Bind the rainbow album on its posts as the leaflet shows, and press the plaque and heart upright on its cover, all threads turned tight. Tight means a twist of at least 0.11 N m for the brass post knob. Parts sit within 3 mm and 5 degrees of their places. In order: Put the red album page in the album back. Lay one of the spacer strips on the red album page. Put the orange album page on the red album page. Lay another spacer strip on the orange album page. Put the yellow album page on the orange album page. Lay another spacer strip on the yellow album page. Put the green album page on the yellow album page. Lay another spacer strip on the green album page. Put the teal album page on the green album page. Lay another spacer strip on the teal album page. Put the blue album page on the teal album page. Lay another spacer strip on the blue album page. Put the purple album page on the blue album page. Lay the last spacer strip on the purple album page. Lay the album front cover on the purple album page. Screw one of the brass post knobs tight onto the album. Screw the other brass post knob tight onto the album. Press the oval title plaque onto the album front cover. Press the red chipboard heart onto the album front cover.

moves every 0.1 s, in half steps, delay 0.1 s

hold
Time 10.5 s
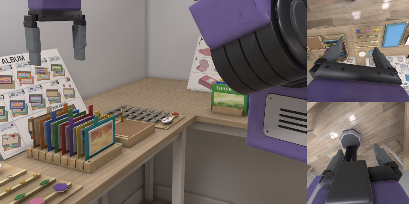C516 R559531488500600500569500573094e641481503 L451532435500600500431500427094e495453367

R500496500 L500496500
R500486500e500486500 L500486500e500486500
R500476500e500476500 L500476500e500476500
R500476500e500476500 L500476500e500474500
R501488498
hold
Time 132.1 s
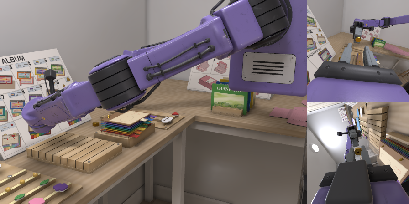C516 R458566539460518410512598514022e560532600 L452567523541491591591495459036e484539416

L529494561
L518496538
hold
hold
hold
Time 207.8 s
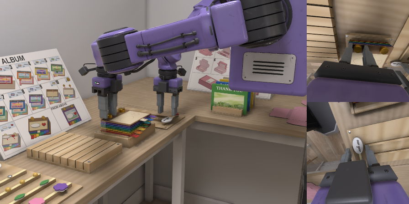C516 R513600565500600500412500547045e566494605 L464591529499600500545500589033e482527448

L500498500500356500500
L500500500500354500500e497482503
L501498498500354500500
L500500500500356500500e498482506
L500498500500356500500
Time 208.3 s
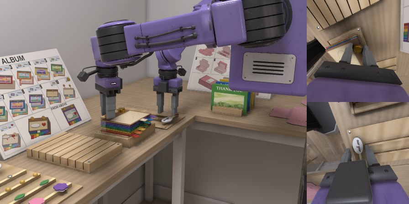C516 R513600565500600500412500547045e566494605 L464591529500600500441500581033e482523448

L502500501500356500500e499482504
L500498500500356500500
L500500500500356500500e499482502
L498498499500356500500
L500500500500354500500e500482506
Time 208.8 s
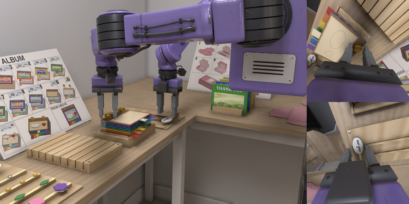C516 R513600565500600500412500547045e566494605 L464591529499600500401499484033e481518449

L500498500500354500500
L502500501500356500500e501476509
L500498500502356501500
L500500500500356500500e502474505
L501500498500356500500
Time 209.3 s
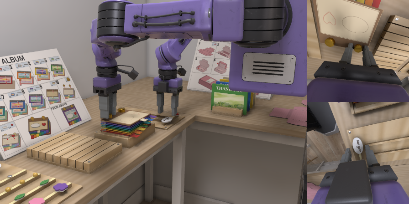C516 R513600565500600500412500547045e566494605 L464591529500600500469500405033e481512451

L501500498500364500500e502478505
L500498500500404500500
L500500500500450500500
L500500500
hold
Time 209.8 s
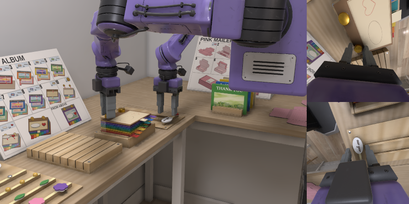C516 R513600565500600500412500547045e566494605 L464591529500600500552500414033e482508453

hold
L500498500500550500485
L500498500500598500500e498520489
L500500500500634500500
L500500500501642498500e497532486
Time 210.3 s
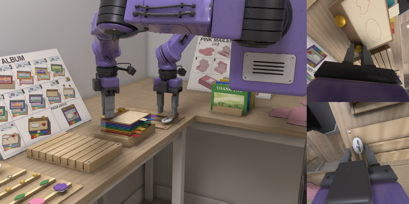C516 R513600565500600500412500547045e566494605 L464591529500600500531500405023e482509452

L498500499500646500500
L498500499500646500500e498528493
L498500499500646500500
L498500499500644500500e500530494
L500500500500644500500
